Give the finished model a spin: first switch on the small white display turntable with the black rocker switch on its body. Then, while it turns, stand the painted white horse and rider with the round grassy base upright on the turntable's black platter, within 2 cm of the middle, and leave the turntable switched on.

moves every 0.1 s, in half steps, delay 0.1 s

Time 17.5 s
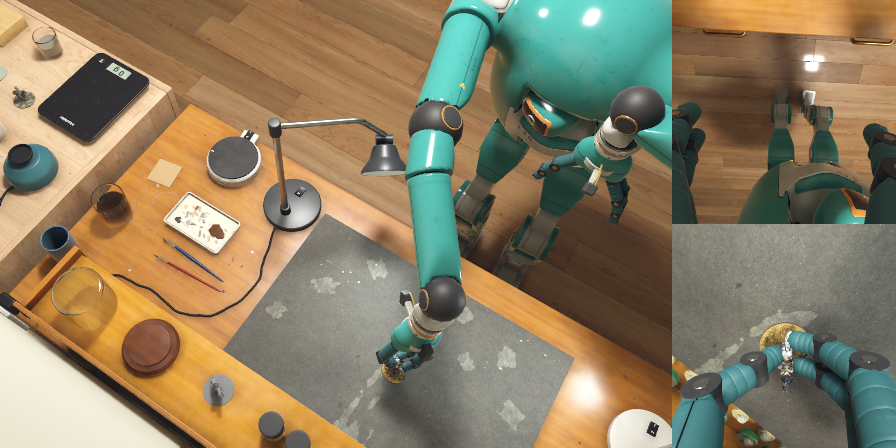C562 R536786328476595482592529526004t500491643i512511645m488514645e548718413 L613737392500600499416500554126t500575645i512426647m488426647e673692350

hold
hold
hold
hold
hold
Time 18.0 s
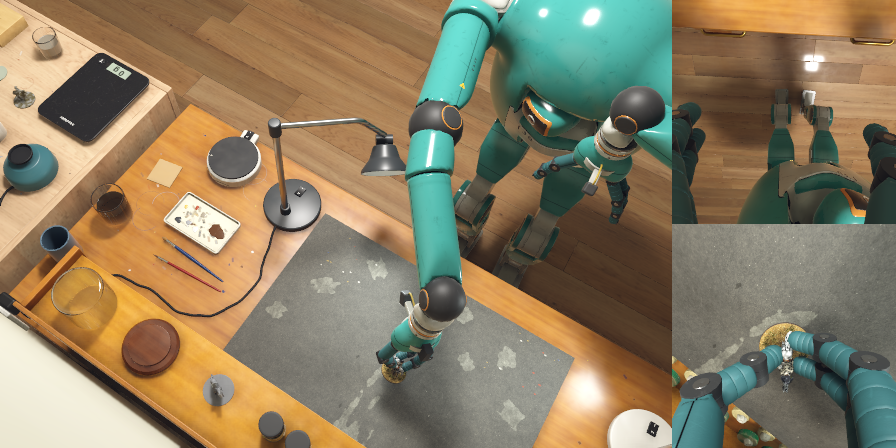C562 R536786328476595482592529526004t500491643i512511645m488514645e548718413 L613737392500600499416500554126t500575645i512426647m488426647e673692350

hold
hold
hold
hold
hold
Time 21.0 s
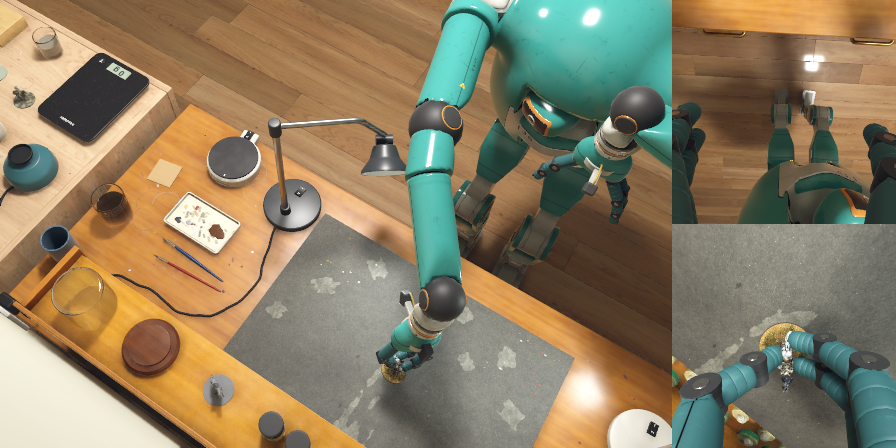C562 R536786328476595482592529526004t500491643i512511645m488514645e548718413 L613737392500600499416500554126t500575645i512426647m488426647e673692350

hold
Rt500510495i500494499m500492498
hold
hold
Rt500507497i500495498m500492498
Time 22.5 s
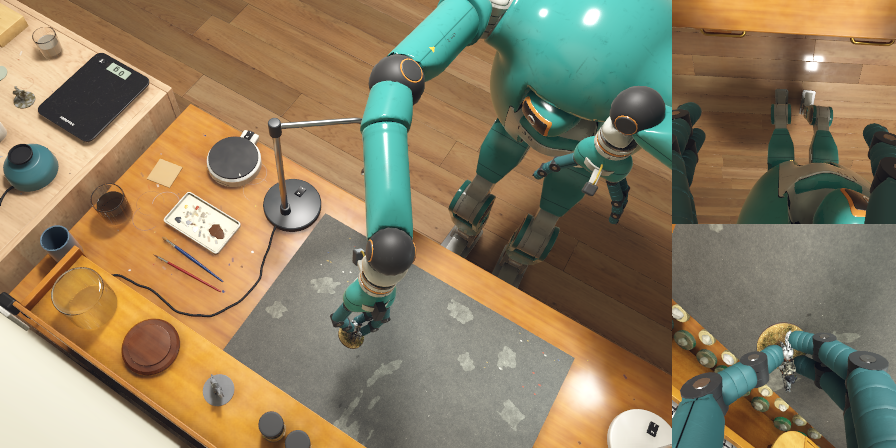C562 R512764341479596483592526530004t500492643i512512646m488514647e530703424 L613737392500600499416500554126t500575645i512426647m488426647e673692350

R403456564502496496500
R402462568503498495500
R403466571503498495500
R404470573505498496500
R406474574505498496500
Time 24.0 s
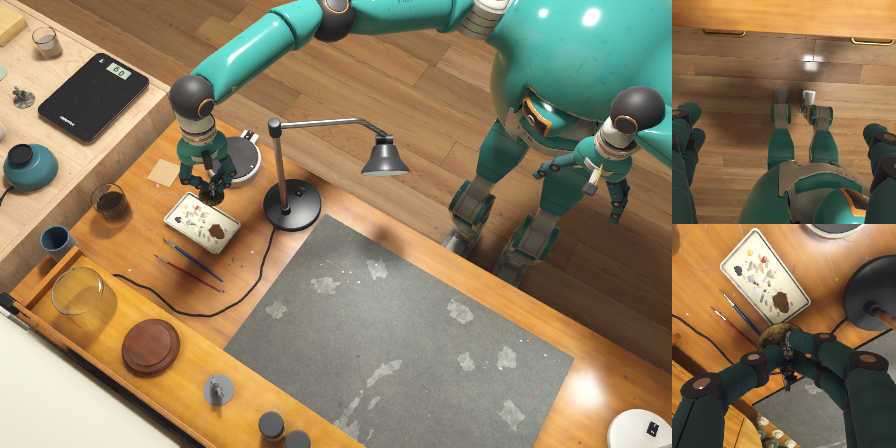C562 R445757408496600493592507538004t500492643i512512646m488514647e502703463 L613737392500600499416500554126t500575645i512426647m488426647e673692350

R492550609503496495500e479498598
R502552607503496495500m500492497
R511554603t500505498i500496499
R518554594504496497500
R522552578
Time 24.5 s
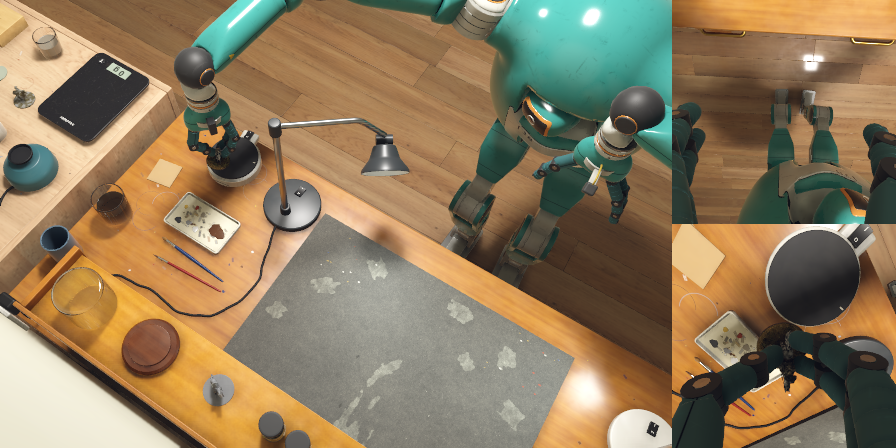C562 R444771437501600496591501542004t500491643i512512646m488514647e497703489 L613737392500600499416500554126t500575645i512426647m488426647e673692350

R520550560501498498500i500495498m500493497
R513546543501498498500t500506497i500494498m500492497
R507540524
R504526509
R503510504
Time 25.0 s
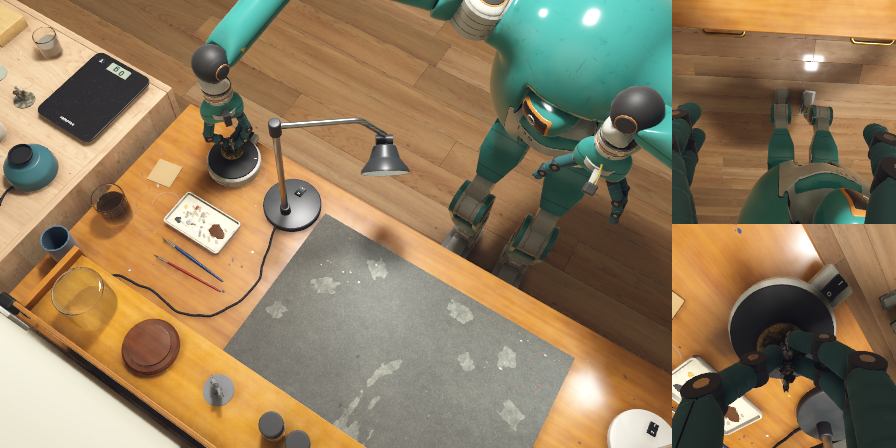C562 R448784450502600497590499544004t500491643i512512646m488513646e498705503 L613737392500600499416500554126t500575645i512426647m488426647e673692350

hold
hold
hold
hold
hold
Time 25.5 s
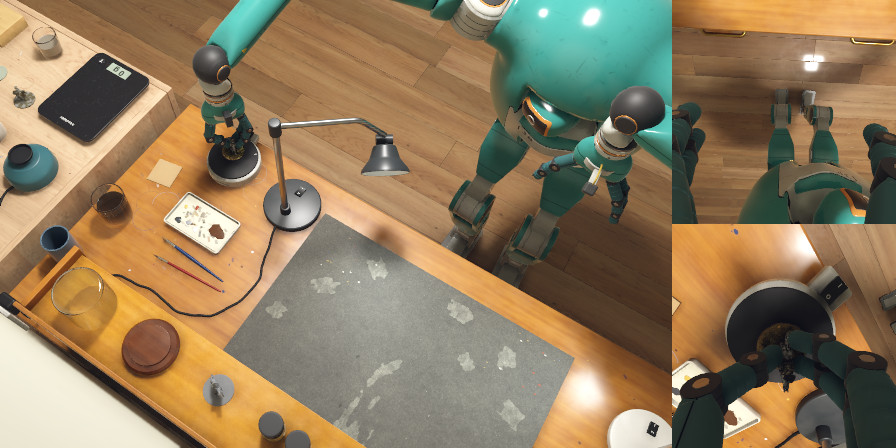C562 R448785450502600497590499544004t500491643i512512646m488513646e498705503 L613737392500600499416500554126t500575645i512426647m488426647e673692350

hold
hold
hold
hold
hold
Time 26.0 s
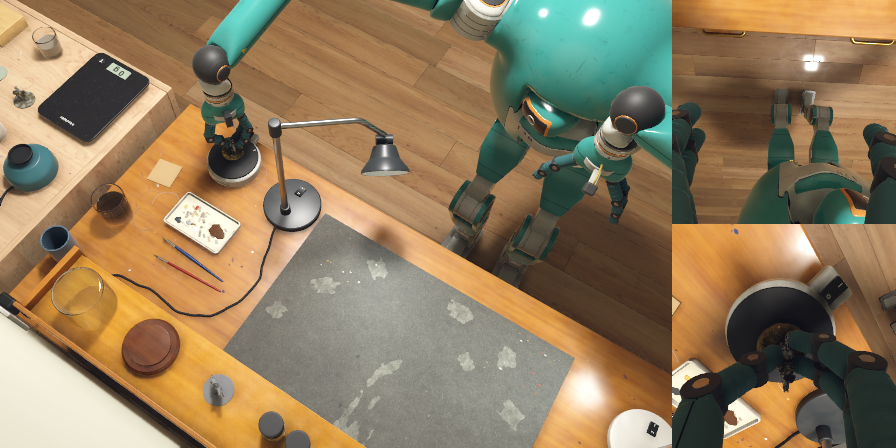C562 R448785450502600497590499544004t500491643i512512646m488513646e498705503 L613737392500600499416500554126t500575645i512426647m488426647e673692350

hold
hold
hold
hold
hold
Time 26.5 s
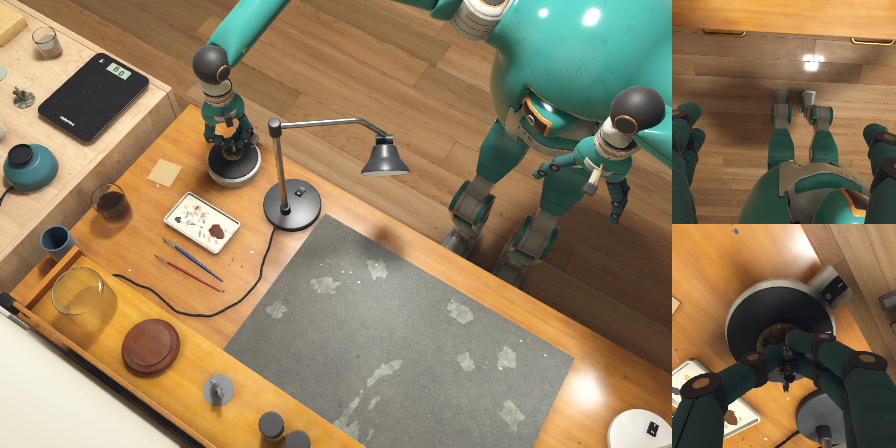C562 R448785450502600497590499544004t500491643i512512646m488513646e498705503 L613737392500600499416500554126t500575645i512426647m488426647e673692350

hold
hold
hold
hold
hold
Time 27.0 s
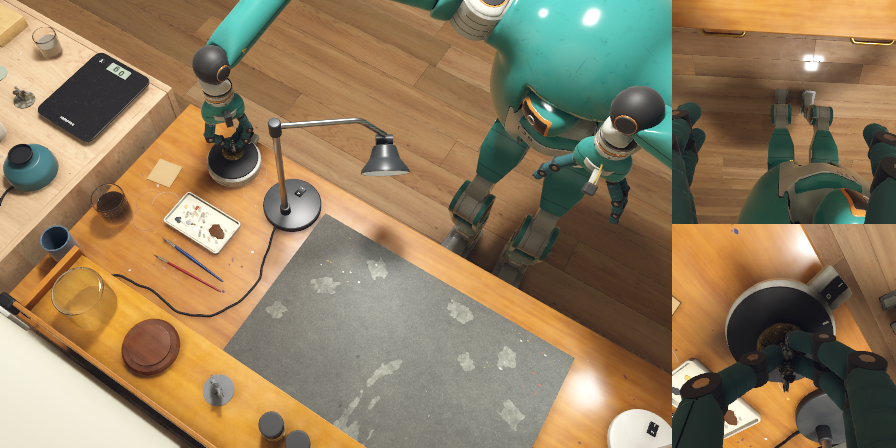C562 R448785450502600497590499544004t500491643i512512646m488513646e498705503 L613737392500600499416500554126t500575645i512426647m488426647e673692350

hold
hold
hold
hold
hold
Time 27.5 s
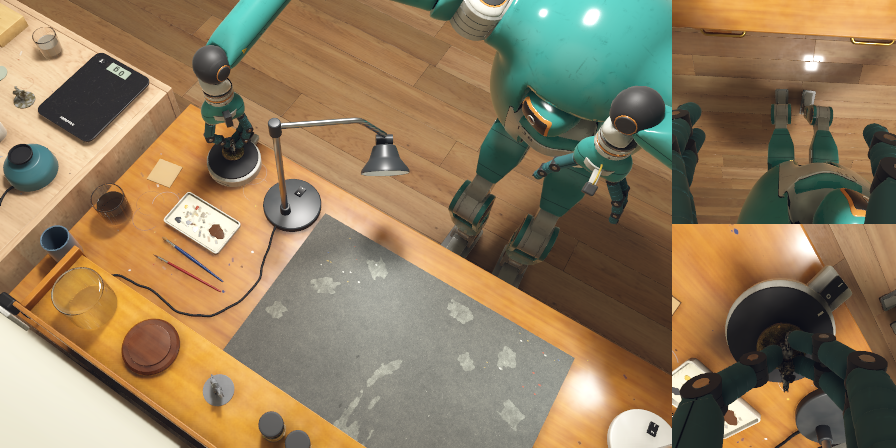C562 R448785450502600497590499544004t500491643i512512646m488513646e498705503 L613737392500600499416500554126t500575645i512426647m488426647e673692350

hold
hold
hold
R495508497498500490500
R492514494498500483500
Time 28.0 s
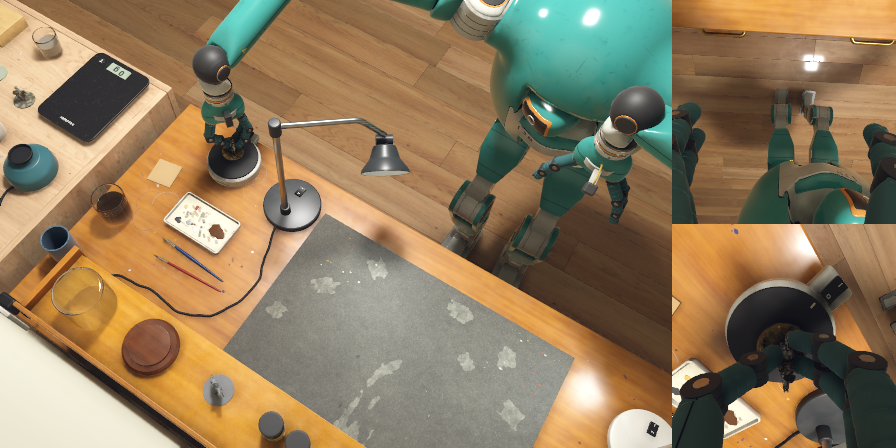C562 R448785450503600497590499544004t500491643i512512646m488513646e498705503 L613737392500600499416500554126t500575645i512426647m488426647e673692350

R494518494499500486500
R497514496499500493500
R500510500
R500508500t500505498i500496498m500494498
R499504502500500500500t500502499i500499499m500498499
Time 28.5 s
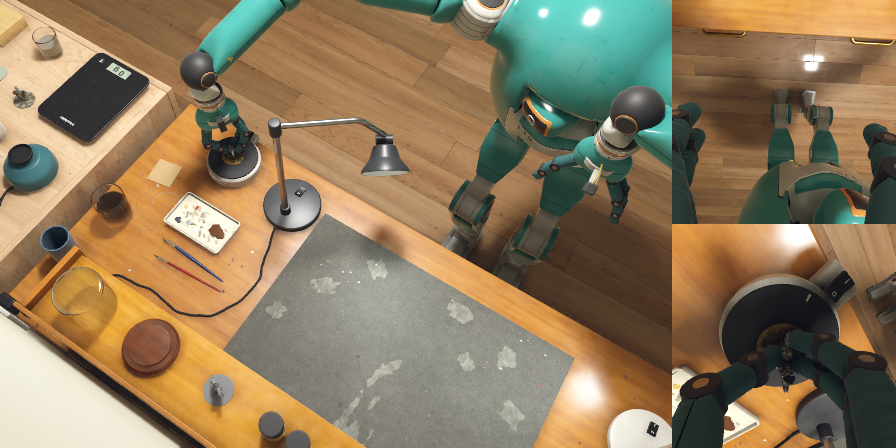C562 R447788449512599496589491544004t500491643i512511646m488513646e497709497 L614737392500600499416500554126t500575645i512426647m488426647e673692350

R499500502t500499500i500501500m500501500
Rt500498500i500503501m500502500
Rt500497500i500504501m500503500
Rt500496500i500505500m500504500
Rt500485501i500512500m500512500
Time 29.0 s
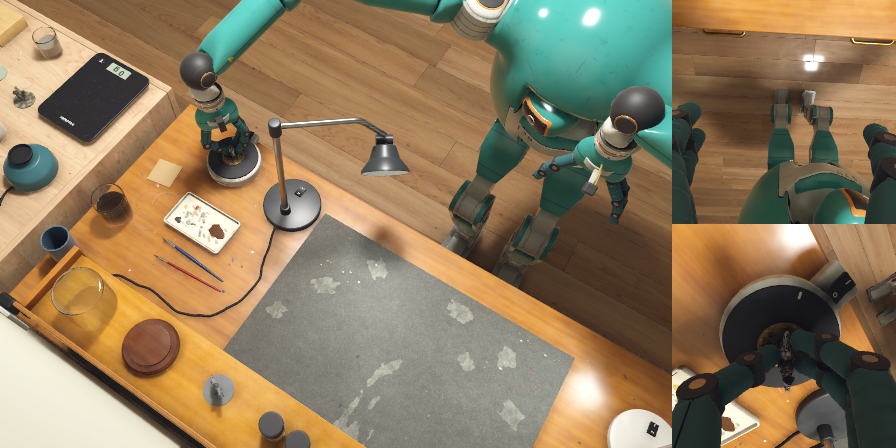C562 R447788449512599496589491544010t500488644i512514647m488516647e496709496 L613737392500600499416500554126t500575645i512426647m488426647e673692350

Rt500478501i500520500m500519500
R500498500t500477501i500521500m500519500
R500492500
R500482500
R500466500
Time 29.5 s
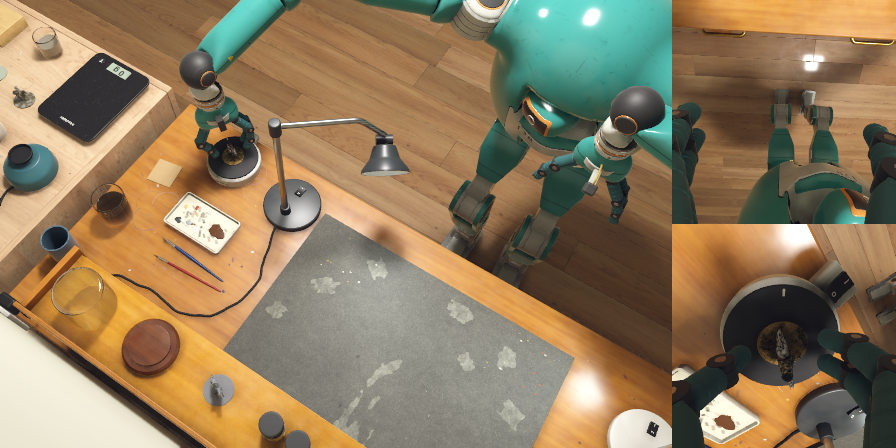C562 R447787449512599496589491544056t500463645i512536647m488536647e497709497 L613737392500600499416500554126t500575645i512426647m488426647e673692350

R498448499
R496430500
R494420503
R494416503e505472496
R493422505
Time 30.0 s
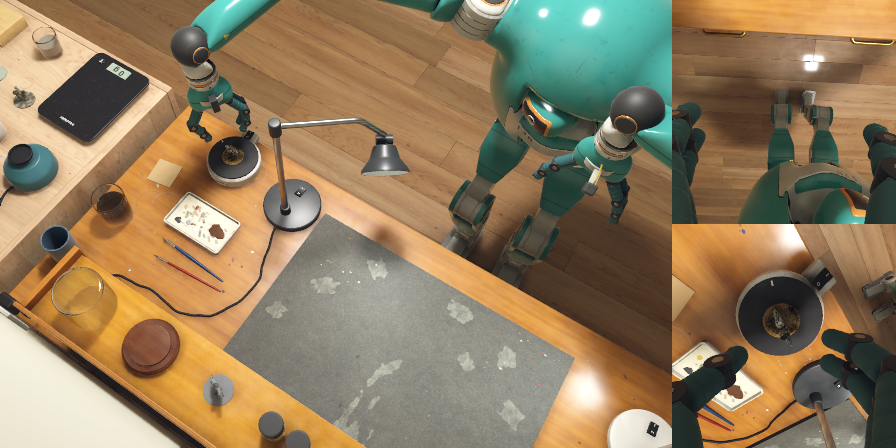C562 R446770449512599496590491544059t500462645i512538646m488538647e498704499 L613737392500600499416500554126t500575645i512426647m488426647e673692350

R492436502
R495454502
R496470500
R497482501
hold
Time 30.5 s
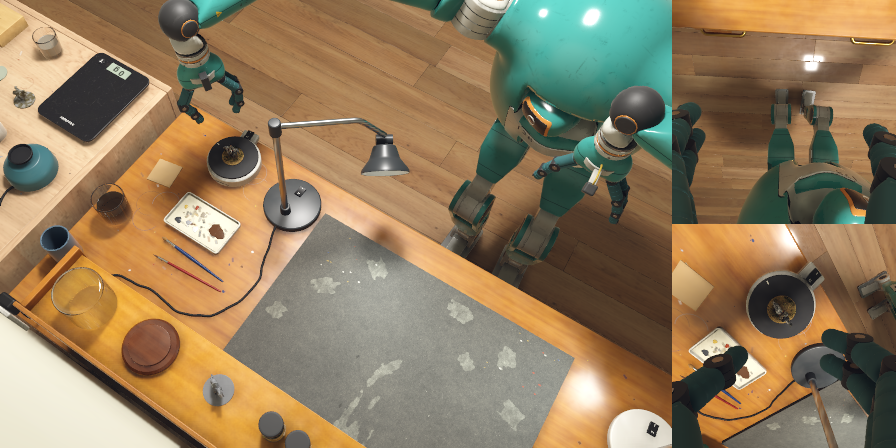C562 R444756450512599496590491543059t500462645i512538646m488538647e498700497 L613737392500600499416500554126t500575645i512426647m488426647e673692350

hold
hold
hold
hold
hold
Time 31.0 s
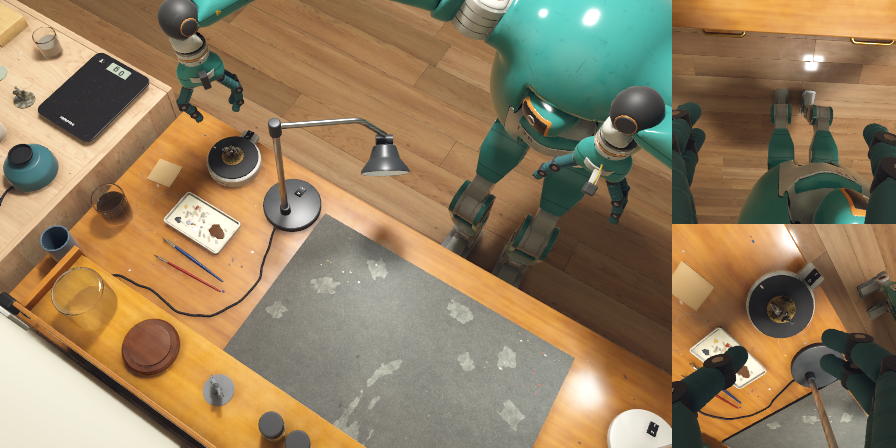C562 R444755450512599496590491543059t500462645i512538646m488538647e498700496 L613737392500600499416500554126t500575645i512426647m488426647e673692350

hold
hold
hold
hold
hold
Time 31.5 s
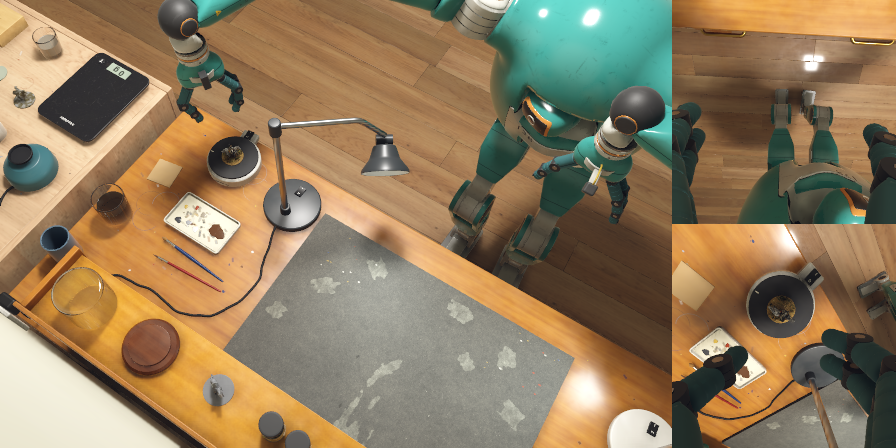C562 R444756450512599496590491543059t500462645i512538646m488538647e498700496 L613737392500600499416500554126t500575645i512426647m488426647e673692350

hold
hold
hold
hold
hold
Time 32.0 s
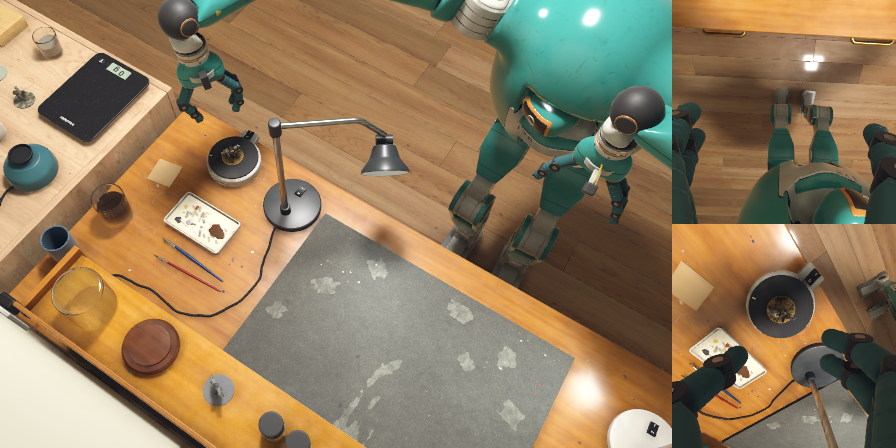C562 R444756450512599496590491543059t500462645i512538646m488538647e498700496 L613737392500600499416500554126t500575645i512426647m488426647e673692350

hold
hold
hold
hold
hold
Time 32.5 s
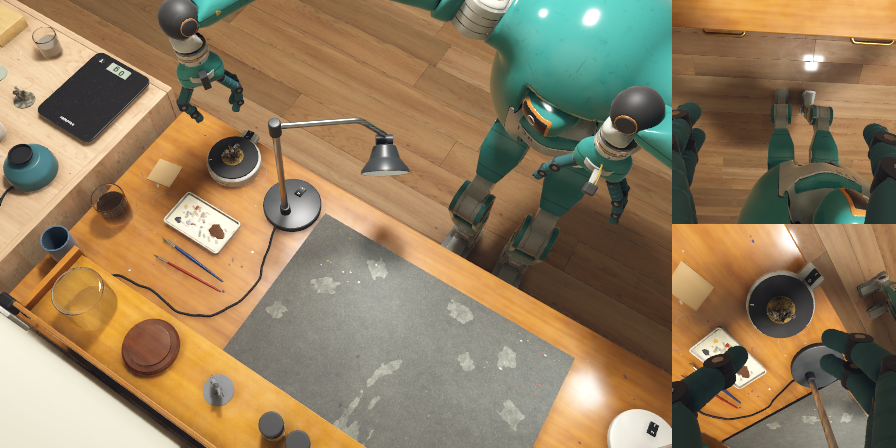C562 R444756450512599496590491543059t500462645i512538646m488538647e498700496 L613737392500600499416500554126t500575645i512426647m488426647e673692350

hold
hold
hold
hold
hold
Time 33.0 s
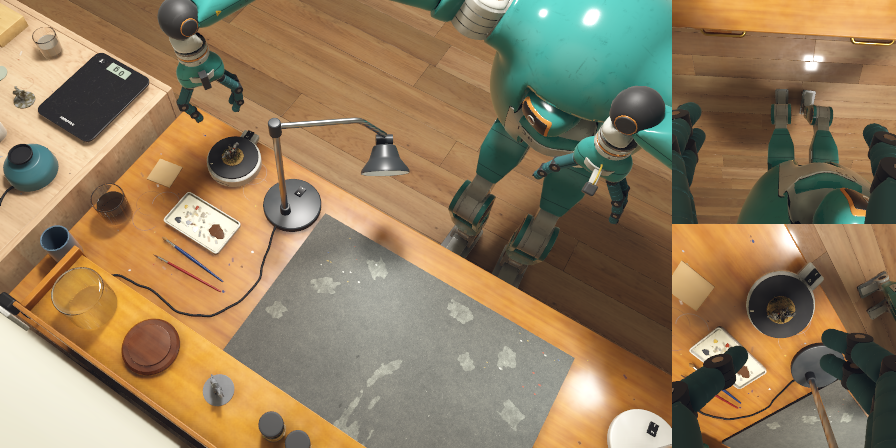C562 R444756450512599496590491543059t500462645i512538646m488538647e498700496 L613737392500600499416500554126t500575645i512426647m488426647e673692350

hold
hold
hold
hold
hold
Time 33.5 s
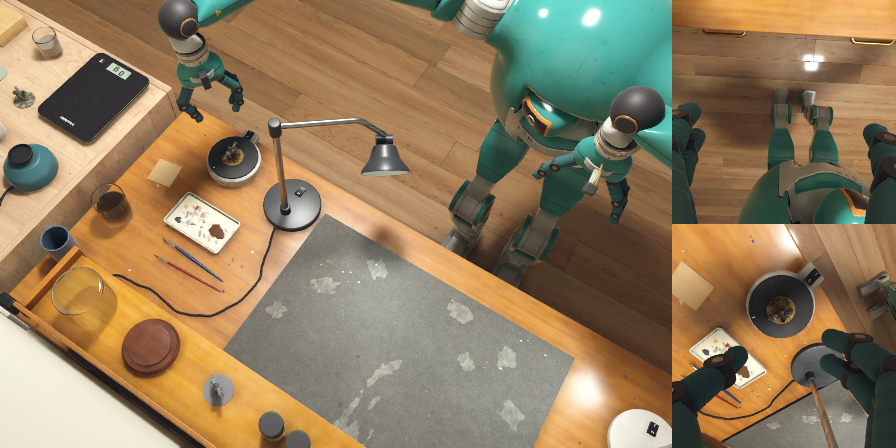C562 R444756450512599496590491543059t500462645i512538646m488538647e498700496 L613737392500600499416500554126t500575645i512426647m488426647e673692350

hold
hold
hold
hold
hold
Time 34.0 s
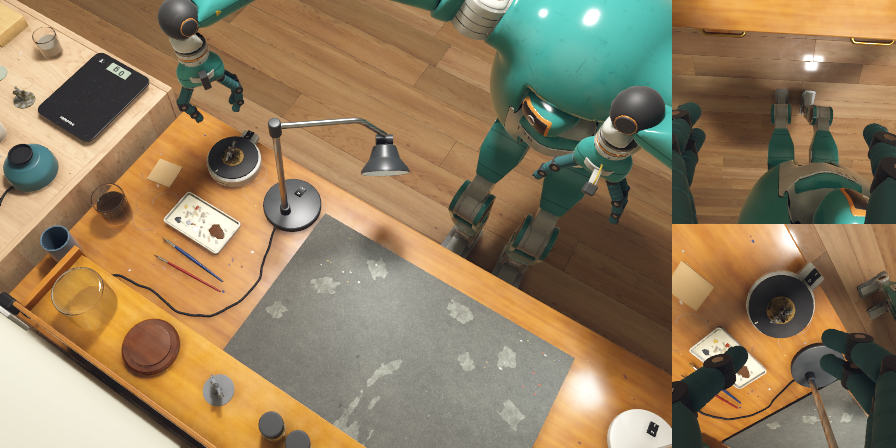C562 R444756450512599496590491543059t500462645i512538646m488538647e498700496 L613737392500600499416500554126t500575645i512426647m488426647e673692350

hold
hold
hold
hold
hold
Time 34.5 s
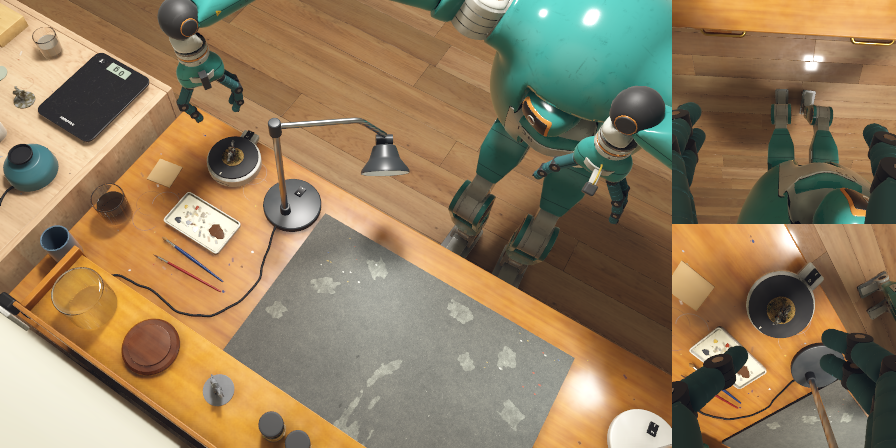C562 R444756450512599496590491543059t500462645i512538646m488538647e498700496 L613737392500600499416500554126t500575645i512426647m488426647e673692350

hold
hold
hold
hold
hold
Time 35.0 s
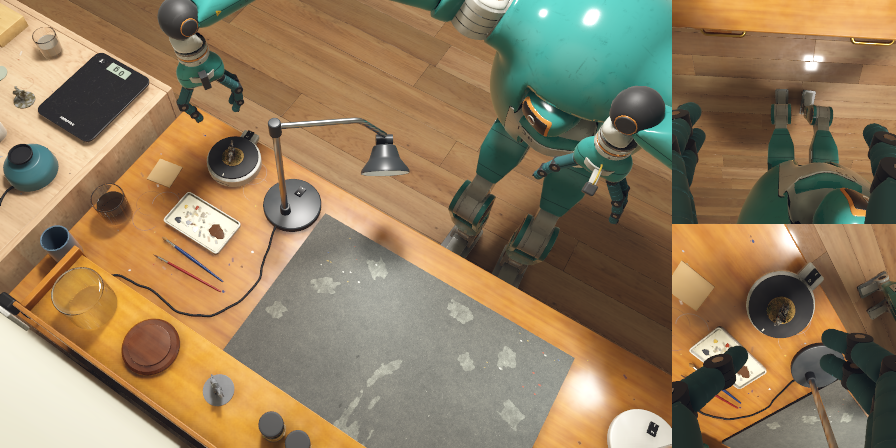C562 R444756450512599496590491543059t500462645i512538646m488538647e498700496 L613737392500600499416500554126t500575645i512426647m488426647e673692350

done
